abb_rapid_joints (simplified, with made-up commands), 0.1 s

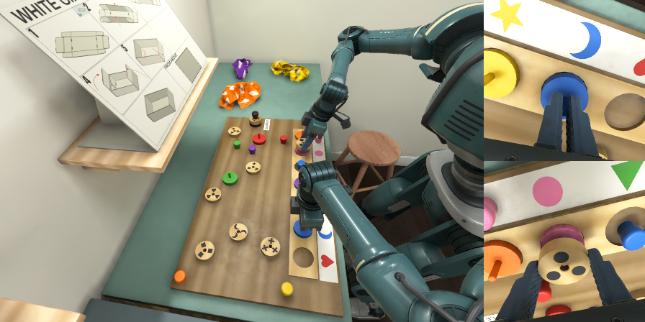R joints 69 49 -91 125 -127 81 -100, 397 -160 68, 28 1 -96, 1 100 1, 50. L joints 74 44 -94 111 -106 80 -105, 402 158 53, 1 -1 -100, -9 100 -1, 6. Torso joints 427. Base. Camera 482 496 658, 15 -67 -73, -99 -16 -6
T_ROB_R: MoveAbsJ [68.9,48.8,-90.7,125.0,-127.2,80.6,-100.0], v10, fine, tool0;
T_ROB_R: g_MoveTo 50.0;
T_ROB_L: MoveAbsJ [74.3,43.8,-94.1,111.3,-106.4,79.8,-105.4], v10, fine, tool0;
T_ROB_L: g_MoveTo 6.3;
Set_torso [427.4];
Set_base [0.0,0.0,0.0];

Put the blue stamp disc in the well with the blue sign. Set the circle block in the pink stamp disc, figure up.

T_ROB_R: MoveAbsJ [67.7,48.4,-91.5,124.1,-128.8,79.6,-99.8], v80, fine, tool0;
T_ROB_R: g_MoveTo 40.1;
T_ROB_L: MoveAbsJ [74.0,43.7,-94.2,111.1,-106.7,79.4,-105.4], v30, fine, tool0;
T_ROB_L: g_MoveTo 0.2;
Set_base [-0.2,0.0,0.0];
